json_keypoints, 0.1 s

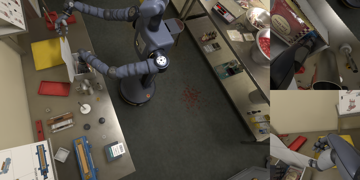R 640 -340 1128, 9 76 -64, 99 -13 0, 28, tips 15 25 125, 21 68 125, 4 68 125, -12 69 121, -27 71 109. L 587 15 964, 21 86 -47, -12 50 86, 32, tips 56 -104 75, 27 -143 97, 5 -158 96, -18 -145 97, -40 -123 85. Base. Camera 493 570 2062, -22 -27 -94, -92 36 11
{"right": {"points": [628.4, -431.3, 1204.5, 616.0, -336.9, 1127.7, 663.3, -342.8, 1127.5], "thumb": [15.0, 25.3, 124.6], "index": [21.0, 67.7, 125.1], "middle": [4.0, 68.3, 125.2], "ring": [-12.1, 68.6, 121.5], "little": [-27.2, 71.4, 109.4]}, "left": {"points": [562.0, -87.9, 1020.4, 584.3, 27.9, 986.3, 590.6, 1.9, 941.8], "thumb": [55.7, -103.8, 74.6], "index": [26.6, -143.5, 96.7], "middle": [5.4, -157.9, 96.2], "ring": [-17.7, -144.9, 97.4], "little": [-39.9, -122.7, 84.6]}, "base": [0.0, 0.0, 0.000]}

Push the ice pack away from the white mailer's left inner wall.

{"right": {"points": [628.4, -430.8, 1204.5, 615.8, -336.4, 1127.6, 663.5, -342.5, 1127.4], "thumb": [15.2, 24.9, 123.8], "index": [21.0, 67.9, 125.2], "middle": [4.0, 68.4, 125.1], "little": [-27.2, 71.3, 109.4]}, "left": {"points": [559.9, -86.6, 1015.5, 582.2, 30.4, 986.6, 589.6, 7.4, 942.6], "thumb": [55.7, -104.2, 74.9], "index": [26.9, -143.1, 96.9], "middle": [4.4, -153.9, 101.2], "ring": [-17.6, -145.0, 97.3], "little": [-39.9, -123.1, 84.3]}}
